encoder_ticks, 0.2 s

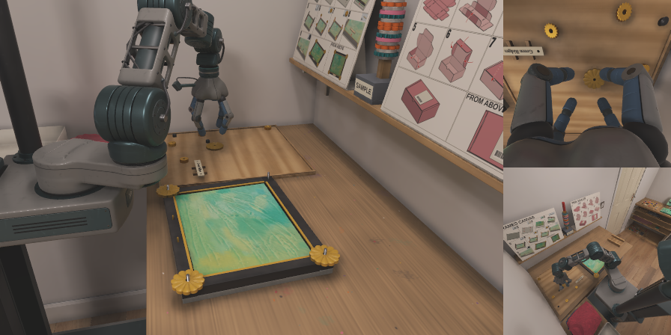R joints 26 -90 38 82 0 61 19, 411 333 88, 0 -1 -100, 71 70 -1, 66, tips 0 -43 158, 42 0 158, 0 43 158, -43 0 157. Torso joints 561. Base. Camera 256 -844 520, 21 87 -44, 97 -23 1
2347,1026,2476,2977,2047,2744,2262,66,0,-43,158,42,0,158,0,43,158,-43,0,157,561,0,0,2048

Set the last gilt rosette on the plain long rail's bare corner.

2315,1056,2525,2948,2051,2718,2260,66,0,-43,157,42,0,158,0,43,157,-43,0,158,561,0,0,2048
